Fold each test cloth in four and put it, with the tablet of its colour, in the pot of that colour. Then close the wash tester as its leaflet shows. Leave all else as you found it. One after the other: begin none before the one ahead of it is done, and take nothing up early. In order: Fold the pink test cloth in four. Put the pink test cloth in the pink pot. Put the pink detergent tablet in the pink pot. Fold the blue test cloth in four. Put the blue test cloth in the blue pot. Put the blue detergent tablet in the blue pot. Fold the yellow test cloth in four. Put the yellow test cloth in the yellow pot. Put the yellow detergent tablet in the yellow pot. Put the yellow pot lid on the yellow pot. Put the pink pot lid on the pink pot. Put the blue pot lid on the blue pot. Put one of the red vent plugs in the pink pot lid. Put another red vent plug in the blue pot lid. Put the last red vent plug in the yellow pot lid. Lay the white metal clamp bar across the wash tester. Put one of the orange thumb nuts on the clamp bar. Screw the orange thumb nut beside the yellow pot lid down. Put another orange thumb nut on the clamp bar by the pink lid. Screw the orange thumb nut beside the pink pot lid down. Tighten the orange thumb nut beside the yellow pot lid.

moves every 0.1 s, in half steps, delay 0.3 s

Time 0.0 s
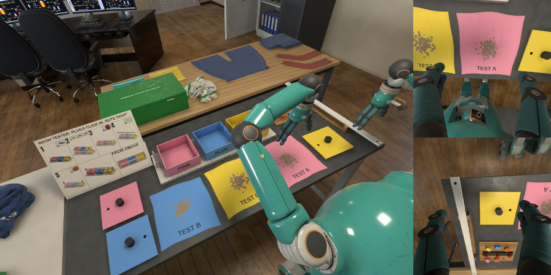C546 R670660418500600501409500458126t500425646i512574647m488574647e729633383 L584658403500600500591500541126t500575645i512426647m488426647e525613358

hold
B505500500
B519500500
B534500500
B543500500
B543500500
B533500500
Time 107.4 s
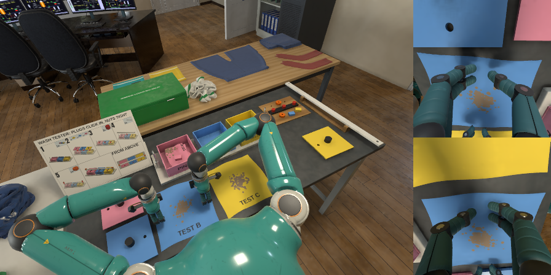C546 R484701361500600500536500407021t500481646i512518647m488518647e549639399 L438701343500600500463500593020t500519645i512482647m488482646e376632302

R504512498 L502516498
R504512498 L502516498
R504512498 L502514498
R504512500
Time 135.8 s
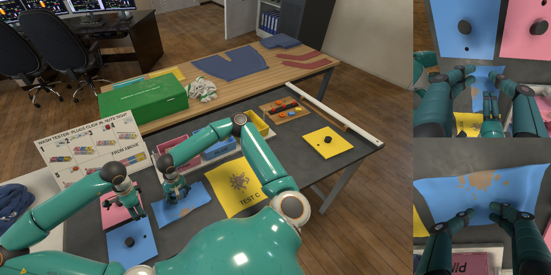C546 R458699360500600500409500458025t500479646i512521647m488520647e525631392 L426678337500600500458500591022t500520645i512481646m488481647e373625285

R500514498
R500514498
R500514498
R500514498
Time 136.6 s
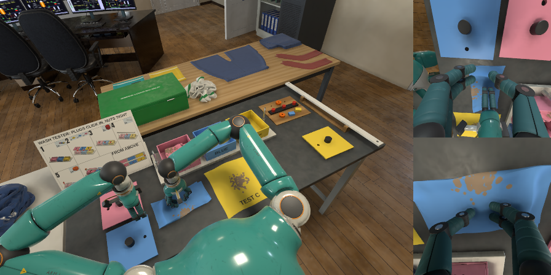C546 R458705359500600500409500458025t500479646i512520647m488520647e523633392 L426678337500600500458500591022t500520645i512481646m488481647e373625285

Ri500499500
Ri500501500
Ri500501500
hold
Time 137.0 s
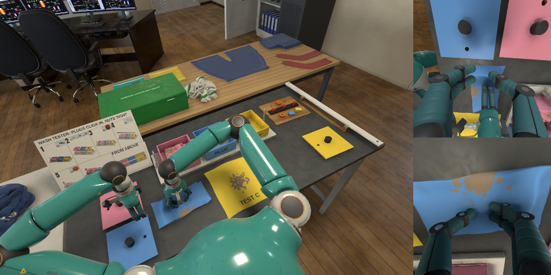C546 R458705358500600500409500458024t500479646i512520646m488519646e523633392 L426678337500600500458500591022t500520645i512481646m488481647e373625285

Rt500501499
Rt500506498i500496499m500497499
Rt500511496i500492498m500492498
R502508500t500516494i500488496m500488496
Rt500513495i500490497m500490497
Rt500505499i500495499m500496499
Rt500499502i500500501m500500501
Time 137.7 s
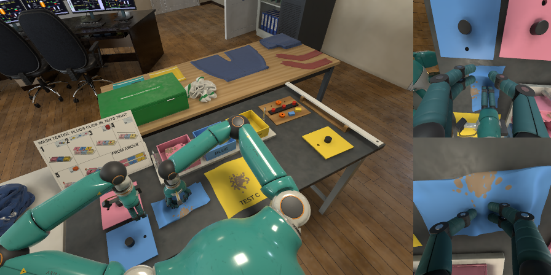C546 R458706358500600500409500458011t500486643i512515645m488514645e523633392 L426678337500600500458500591022t500520645i512481646m488481647e373625285

Rt500498502
Rt500495503i500503502m500503502
Rt500492504i500505503m500506503
Rt500491503i500506503m500507503
Rt500493503m500505503
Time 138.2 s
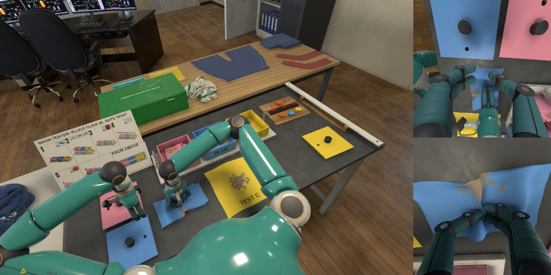C546 R458706358500600500409500458002t500491642i512510644m488510644e523633392 L426678337500600500458500591022t500520645i512481646m488481647e373625285

Rt500493503i500505502m500505502
Rt500500501i500500501m500501501
Rt500507498i500495499m500496499
Rt500512495i500490497m500491497
Rt500510496
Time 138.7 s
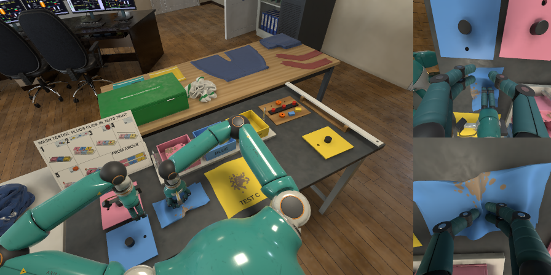C546 R458705358500600500409500458011t500486645i512514646m488513646e523633392 L426678337500600500458500591022t500520645i512481646m488481647e373625285

Rt500503499i500497499m500497499
Rt500502500i500498500m500498500
Rt500500501i500500501m500500501
Rt500495503i500504502m500504502
Rt500501500i500499500m500499500
Rt500507497i500494498m500495498
Rt500513494i500489496m500490496
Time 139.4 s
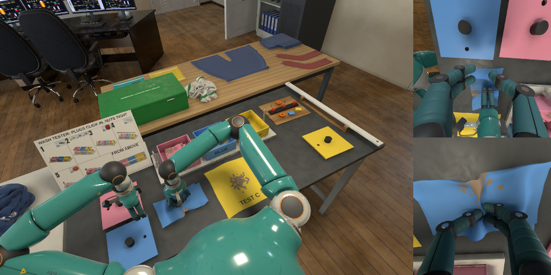C546 R458706358500600500409500458002t500491644i512509645m488510645e523633392 L426678337500600500458500591022t500520645i512481646m488481647e373625285

Rt500517491i500486494m500486494
Rt500526483i500478489m500478489
Rt500529480i500476487m500476487
Rm500476487
Rt500529480i500476487
hold
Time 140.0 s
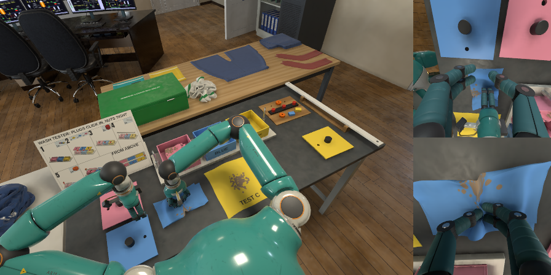C546 R458706358500600500409500458000t500493643i512507645m488508645e523633392 L426678337500600500458500591022t500520645i512481646m488481647e373625285

hold
R500500500
R500496500
R500486500m500477487
R500474500
R500464500
R500462500
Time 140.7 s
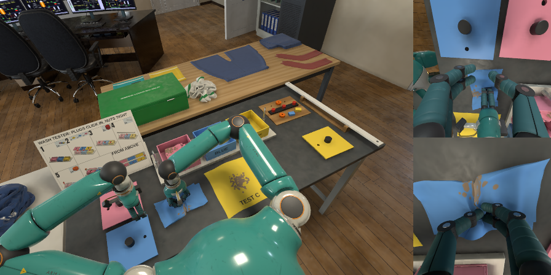C546 R458705358500600500409500458000t500494643i512506644m488507644e523633392 L426678337500600500458500591022t500520645i512481646m488481647e373625285

R500462502
R498462502
R500462500
R500462500
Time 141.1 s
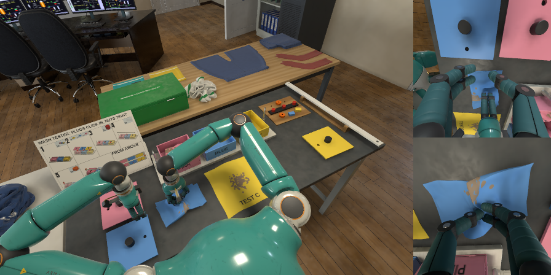C546 R458698358500600500409500458000t500495642i512506644m488507644e525629391 L426678337500600500458500591022t500520645i512481646m488481647e373625285

R500462500e506476492
R500462500
R500462500
R500464500
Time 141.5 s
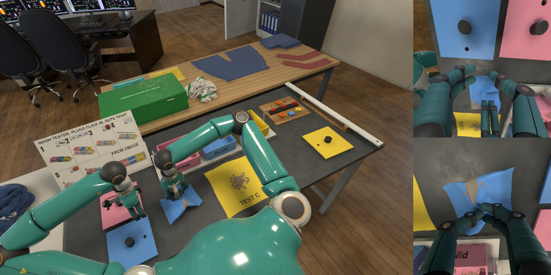C546 R458689358500600500409500458000t500495642i512506644m488507644e526625390 L426678337500600500458500591022t500520645i512481646m488481647e373625285

R498464500
R500462502
R502464504
R504464506
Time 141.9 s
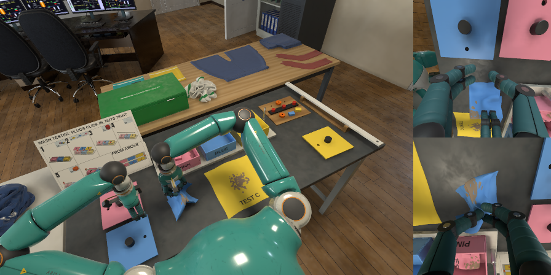C546 R458681358500600500409500458000t500495642i512506644m488507644e526621388 L426678337500600500458500591022t500520645i512481646m488481647e373625285

R506464508e512480495
R508464508
R506468510
R506474510
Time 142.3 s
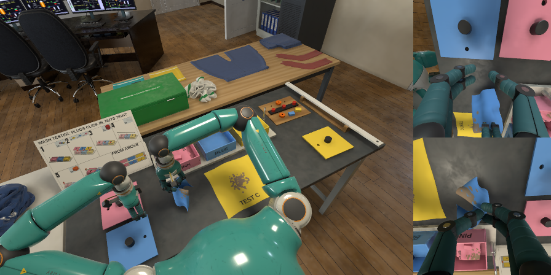C546 R459673359500600500409500458000t500495642i512506644m488507644e528618387 L426678337500600500458500591022t500520645i512481646m488481647e373625285

R506480508
R504488504
hold
hold
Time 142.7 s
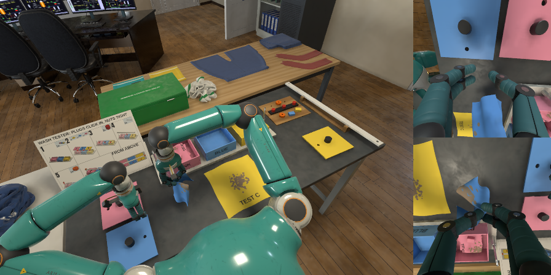C546 R460666361500600500409500458000t500495642i512506644m488507644e530615387 L426678337500600500458500591022t500520645i512481646m488481647e373625285

hold
hold
hold
hold
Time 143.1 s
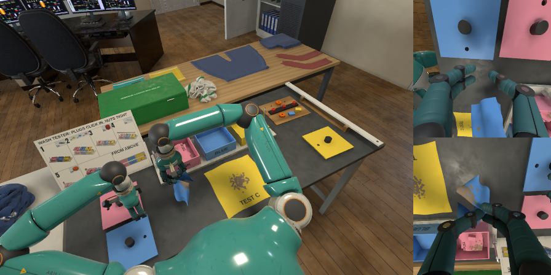C546 R460665361500600500409500458000t500495642i512506644m488507644e530615387 L426678337500600500458500591022t500520645i512481646m488481647e373625285

hold
hold
hold
hold
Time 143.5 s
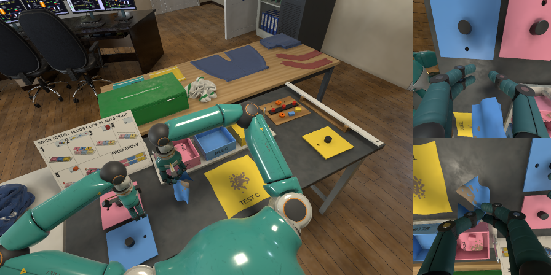C546 R460665361500600500409500458000t500495642i512506644m488507644e530615387 L426678337500600500458500591022t500520645i512481646m488481647e373625285

hold
hold
hold
hold
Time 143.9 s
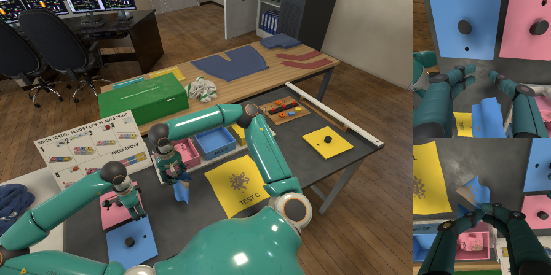C546 R460665361500600500409500458000t500495642i512506644m488507644e530615387 L426678337500600500458500591022t500520645i512481646m488481647e373625285

hold
R504498504500498500500
R510498508500494500500
R519498513500488500500
R527498517500482500500
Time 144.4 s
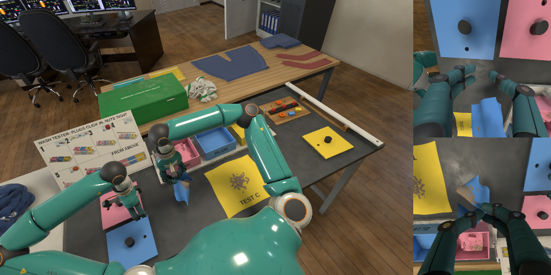C546 R461665362500600500410500457000t500495642i512506644m488507644e531615387 L426678337500600500458500591022t500520645i512481646m488481647e373625285

R533496524500478500500
R537496526500476500500
R539496528500474500500e543506512
R537496528500474500500e542504510
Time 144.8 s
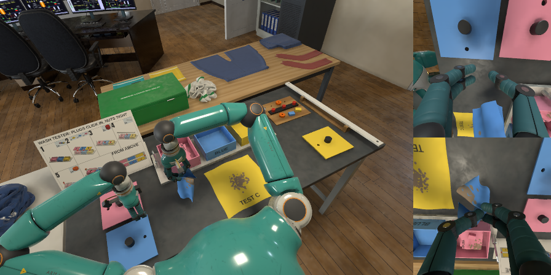C546 R466665365500600500415500447000t500495642i512506644m488507644e536617390 L426678337500600500458500591022t500520645i512481646m488481647e373625285

R537496526500474500500
R535498526500474500500
R535498528500474498500i500477487
R535496528500474500500
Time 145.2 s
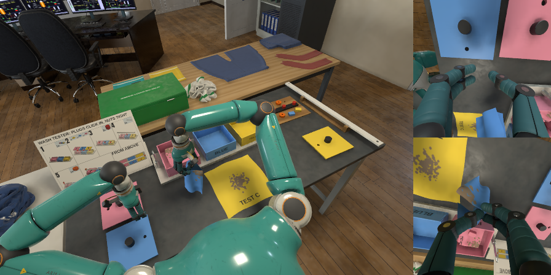C546 R474664371500600500428500431000t500495642i512506644m488507644e545619392 L426678337500600500458500591022t500520645i512481646m488481647e373625285

R533498528500474500500
R533500526500476500500
R531500525500476500500
R531500525500474498500
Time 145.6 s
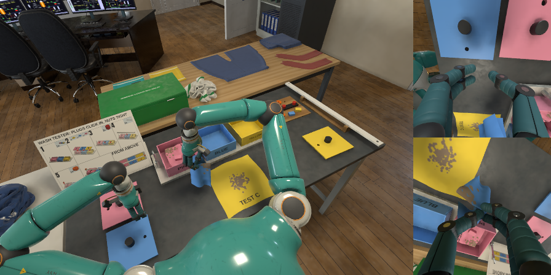C546 R482663377500600500443500418000t500495642i512505644m488507644e553622394 L426678337500600500458500591022t500520645i512481646m488481647e373625285

R529500525500474498500e530504499
R527500525502474500500
R527498525502474500500
R527500525502474500500
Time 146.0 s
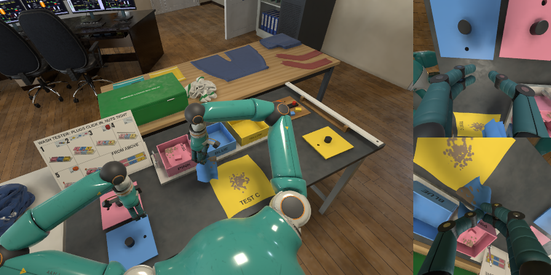C546 R489663383500600500460500409000t500495642i512505644m488507644e560624395 L426678337500600500458500591022t500520645i512481646m488481647e373625285

R527500527504474500500
R527502527504474500500m500476487
R525502525502474500500
R525502525502476500500
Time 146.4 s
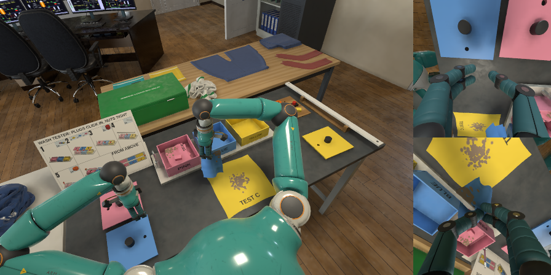C546 R495663389500600502478502402000t500495642i512505644m488507644e566626395 L426678337500600500458500591022t500520645i512481646m488481647e373625285

R525502525504476498500
R525502527504474500500
R523502527502474500500
R521502527502474500500
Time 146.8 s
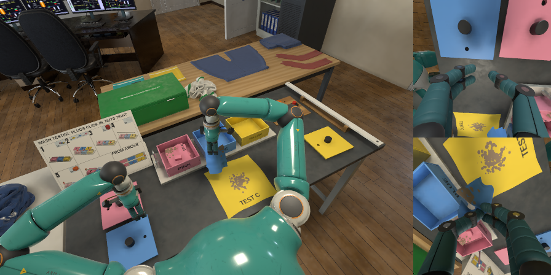C546 R500664394499600504497504400000t500495642i512505644m488506645e572628394 L426678337500600500458500591022t500520645i512481646m488481647e373625285

R521502525504474500500
R521502525504476500500
R519502525502474500500e520504495
R519504525502474500500e520500493
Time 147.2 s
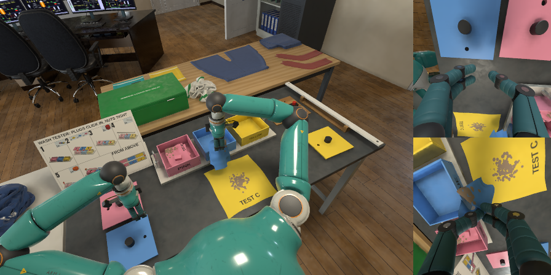C546 R505664400498600506517506402000t500495642i512505644m488506644e577631394 L426678337500600500458500591022t500520645i512481646m488481647e373625285

R517504523504478500500e518504495
R513504519504482500500
R509502514502486500500
R506500508500490500500
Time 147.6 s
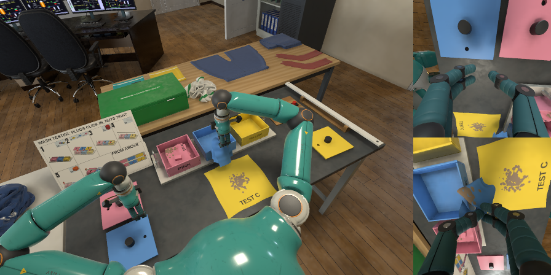C546 R509665406497600508535508407000t500495642i512505644m488506644e581631393 L426678337500600500458500591022t500520645i512481646m488481647e373625285

Rt500527481
hold
R500502500
hold
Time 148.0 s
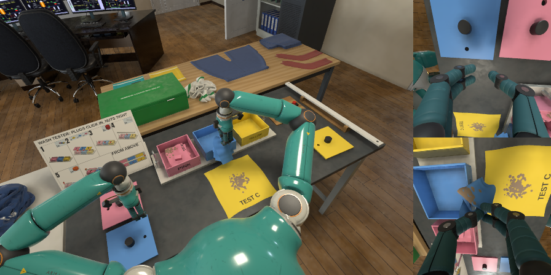C546 R510665408496600508542509410000t500496642i512505644m488506644e582632392 L426678337500600500458500591022t500520645i512481646m488481647e373625285

R500500500
hold
hold
hold
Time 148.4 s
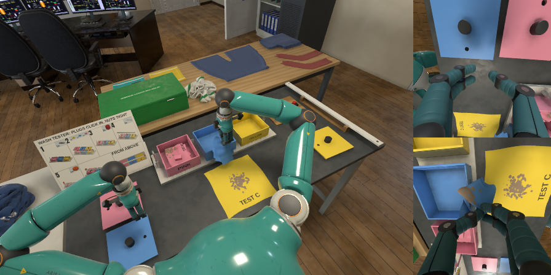C546 R510665408496600508542509410000t500496642i512505644m488506644e582632393 L426678337500600500458500591022t500520645i512481646m488481647e373625285

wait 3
R502498502500502500500
R504496506500506500500
R508492510498514500500
R511488515498520498500
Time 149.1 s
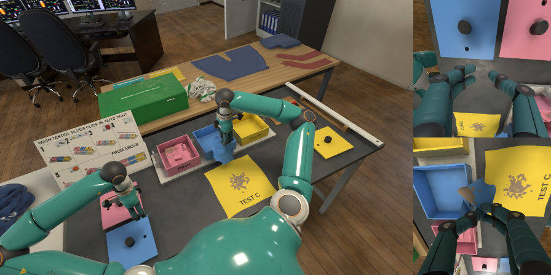C546 R510665408496600508542509410000t500496642i512505644m488506644e582632392 L426678337500600500458500591022t500520645i512481646m488481647e373625285

R513484519496524498500
R515482523496526500500
R515484523498528500500
R515484523498528500500e502486494
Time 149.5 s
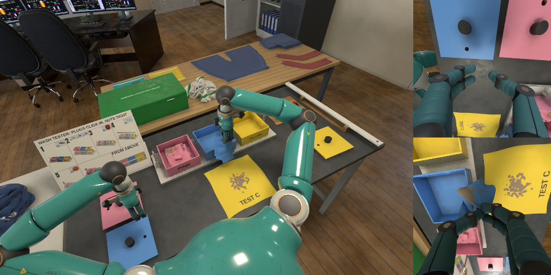C546 R512663410498600507531507405000t500496642i512505644m488506645e582632392 L426678337500600500458500591022t500520645i512481646m488481647e373625285

R515486525496528500500e500478492
R515486525496528500500e498482494
R513488527498528498500e496490498
R513490527498528498500
